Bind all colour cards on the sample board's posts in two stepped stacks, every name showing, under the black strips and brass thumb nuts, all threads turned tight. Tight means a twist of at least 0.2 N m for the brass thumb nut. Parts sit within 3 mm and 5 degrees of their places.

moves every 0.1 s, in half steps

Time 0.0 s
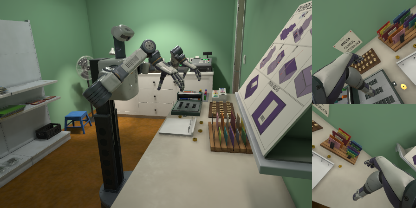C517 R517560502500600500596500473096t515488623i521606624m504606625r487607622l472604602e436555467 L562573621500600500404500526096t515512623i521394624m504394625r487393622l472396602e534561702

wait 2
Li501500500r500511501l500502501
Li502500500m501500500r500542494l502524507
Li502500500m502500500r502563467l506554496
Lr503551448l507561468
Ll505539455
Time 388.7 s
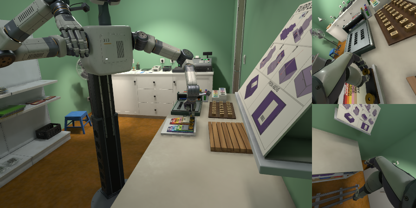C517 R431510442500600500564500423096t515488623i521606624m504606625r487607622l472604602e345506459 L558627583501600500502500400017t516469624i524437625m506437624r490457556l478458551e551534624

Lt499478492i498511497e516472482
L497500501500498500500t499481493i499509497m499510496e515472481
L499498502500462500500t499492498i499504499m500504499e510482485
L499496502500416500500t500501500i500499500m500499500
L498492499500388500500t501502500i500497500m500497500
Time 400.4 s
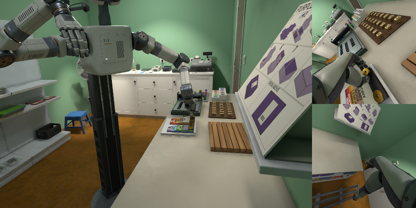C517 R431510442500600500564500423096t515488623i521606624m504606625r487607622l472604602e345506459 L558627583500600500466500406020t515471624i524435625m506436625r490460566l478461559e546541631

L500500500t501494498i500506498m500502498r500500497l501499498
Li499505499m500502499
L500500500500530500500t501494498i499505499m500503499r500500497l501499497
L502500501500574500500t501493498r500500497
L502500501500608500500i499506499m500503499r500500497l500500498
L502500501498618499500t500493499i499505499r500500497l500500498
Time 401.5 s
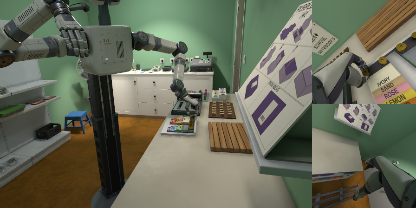C517 R431510442500600500564500423096t515488623i521606624m504606625r487607622l472604602e345506459 L558627584500600500407500536019t515470624i523436625m506437624r490459557l478459552e545521649

L502500497497620501500t501490497i500505498m500503499r500499499
L499500497499612502500t501488497i500506498m500504499
L499500497499598502500r499499499
L500498496499586502500t501487497i499507499m500505499r499499499
L499498497499570502500
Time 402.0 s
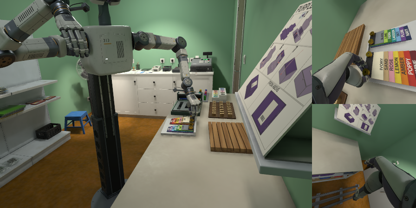C517 R431510442500600500564500423096t515488623i521606624m504606625r487607622l472604602e345506459 L559627584500600500470500595018t515470624i524437625m506438625r490458556l478458551e543512654

L499500497499552502500
L499500497499540502500t501489496i499506498m499503498r500499500e495512504
L499500497500534500500t501493498i499504499m500502499
L498500499500534500500m500501499
L499500497500536500500t501492498m500502499
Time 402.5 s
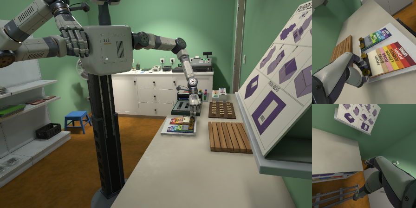C517 R431510442500600500564500423096t515488623i521606624m504606625r487607622l472604602e345506459 L559627583500600500505500600019t515470624i524436626m506438625r490457556l478458551e543515654

L499500497499546502500t501491498
L499500497500574500500i499505498
L498500496500602500500t501489497i499506498m500503499
L497500498500616500500t500487496
L498500499502620501500t500486496i499506498m500504499
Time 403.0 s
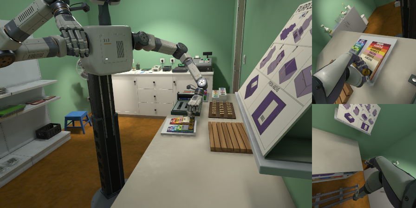C517 R431510442500600500564500423096t515488623i521606624m504606625r487607622l472604602e345506459 L559627583500600500574500568018t515470624i524437625m506438624r490457556l478458551e545524648

L498500499502620501500
L497500498502622501500
L497500498500622500500
L497500498502620501500
L497500498503620499500
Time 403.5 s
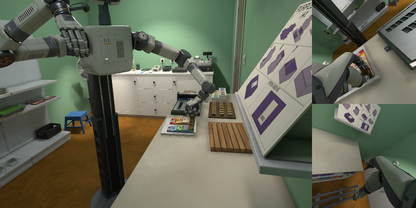C517 R431510442500600500564500423096t515488623i521606624m504606625r487607622l472604602e345506459 L558627583500600500595500469018t515470624i524437625m506438625r490457556l478458551e549535632

L498500499501618498500
L498500499500622500500
L498500499500620500500
L497500501501622498500
L497500501501606498500
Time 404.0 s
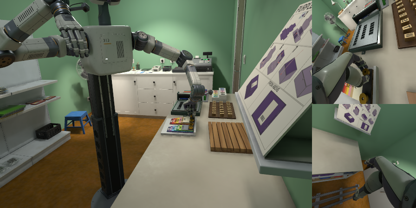C517 R431510442500600500564500423096t515488623i521606624m504606625r487607622l472604602e345506459 L558627583501600500520500402017t516470624i524436625m506438625r490457556l478458551e550536625

L498500499500564500500
Lt500488497m500503499
Lt499490497
Lt499492498i499506499m500502499
Lt499493498i499505499
L500498500500466500500t500497499i499502499m500501499
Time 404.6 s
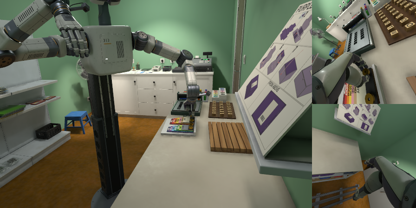C517 R431510442500600500564500423096t515488623i521606624m504606625r487607622l472604602e345506459 L558627583500600500504500400018t516470624i524436626m506437625r490457556l478458551e551535625

L500494500500420500500t500501500i500500499m500500501
L500492500500390500500t500502500i500498500m500498500
L500492500500382500500t501504500i500495500m500495500
L500494500500380500500i500496500
L502494501500380500500
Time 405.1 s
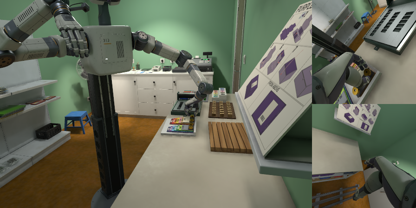C517 R431510442500600500564500423096t515488623i521606624m504606625r487607622l472604602e345506459 L558625583501600501585500447027t515474624i524431625m506433625r490457556l478458551e550536628

L502496501499380502500m500498500r500502503l501502502
L502498501499382502500t500501500r500503504l500501503
L502500501500380500500r500502507l501502506
L502500501498380499500
L501500503498380499500r500500504l500500503
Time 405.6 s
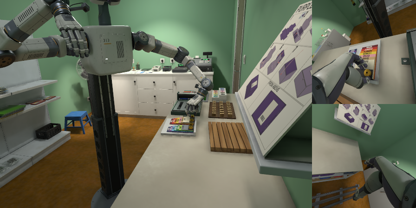C517 R431510442500600500564500423096t515488623i521606624m504606625r487607622l472604602e345506459 L558625583500600501588500547029t515475624i524431625m506431625r490460563l479461557e546530642

L501498503498380499500r500500502l500500502
L499498502498382499500r500500502l500500502
L499500502498382499500
L501500503500406500500r500500501
L499500502500444500500
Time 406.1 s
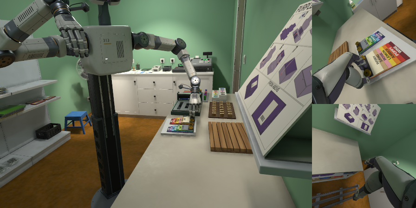C517 R431510442500600500564500423096t515488623i521606624m504606625r487607622l472604602e345506459 L559625583499600500514500599029t515475624i524431625m506431625r490460566l478461559e543516654

L500500500498470499500
L499502502498478499500
L500500500501478498500
L498500499500478500500
L498500499500478500500
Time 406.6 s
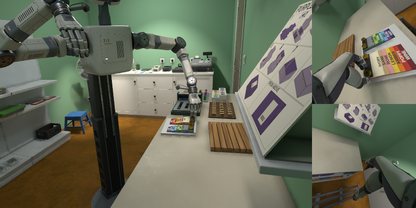C517 R431510442500600500564500423096t515488623i521606624m504606625r487607622l472604602e345506459 L559625583499600500493500600029t515475624i524431625m506431625r490460566l478461559e542513655

L497500501500478500500
L501500498500478500500
L500500500500478500500e508490491
L501500498500472500500
L501498498501456498500
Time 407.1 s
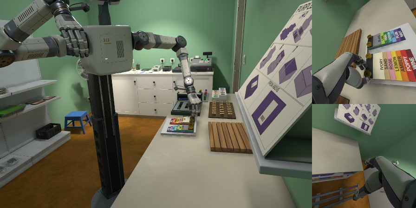C517 R431510442500600500564500423096t515488623i521606624m504606625r487607622l472604602e345506459 L559625583499600499471501596029t515475624i524431625m506431625r490460566l478461559e543511654

L498502503503440499500
L497502505502432501500
L499502502500418500500
L500500500500398500500e513526475
L500500500500384500500
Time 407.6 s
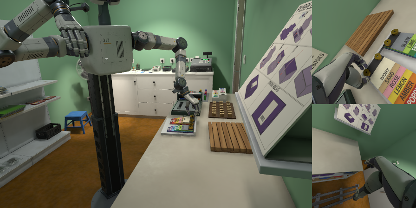C517 R431510442500600500564500423096t515488623i521606624m504606625r487607622l472604602e345506459 L558625584499600499414500551029t515475624i524431625m506431625r490460566l478461559e544514652

L501498498501380498500
L497502501503380499500
L498504499503380499500
L499506497500380500500
L501508498500380500500
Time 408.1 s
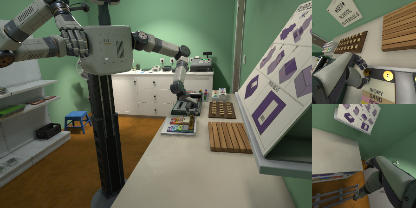C517 R431510442500600500564500423096t515488623i521606624m504606625r487607622l472604602e345506459 L558626584500600499413499450029t515475624i524431625m506431625r490460566l478461559e548528639

L501508498500380500500e504550441
L502508497502382501500e503542447
L502504494503414499500e500528462
L500502496500458500500
L500502500500490500500
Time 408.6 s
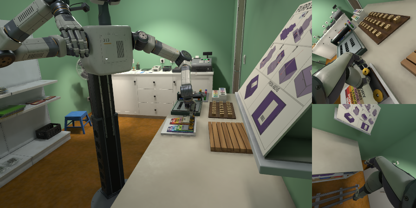C517 R431510441500600500564500423096t515488623i521606624m504606625r487607622l472604602e345506459 L558627583500600500466500406029t515475624i524431625m506431625r490460566l478461559e549537629

hold
hold
Lt500496500i500504500m500504500
hold
Li500504500m500504500
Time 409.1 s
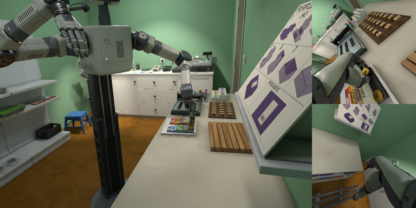C517 R431510442500600500564500423096t515488623i521606624m504606625r487607622l472604602e345506459 L558627583500600500466500406024t516473624i524434625m506434625r490460566l478461559e549537629

Lt499497500i500504500m500504500
hold
Lt500499500i499500500m501500500
Lt501494499i499502499m500502499r500500499l501500499
Lt501489497i499505498m500504498r500500497l501500497
L500500500500514500500t501487496i499506498m500505498
L502500501500556500500t501490497m500505498r500500497
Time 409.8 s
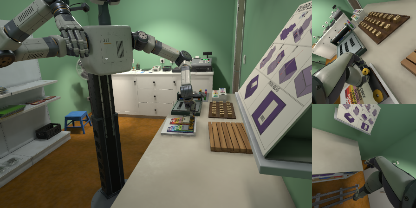C517 R431510442500600500564500423096t515488623i521606624m504606625r487607622l472604602e345506459 L558627583500600500463500407018t515469624i524436625m506437625r490460563l479461557e549537629

L502498501498596499500t501492498r500500497l501499498
L502498501498614499500m500504499l501499498
L502498501498620499500i500505499r500500497l500500498
L503500499500620500500t501490498i500506499l500500498
L502498497500620500500t501491498i500505499r500499497l500500498
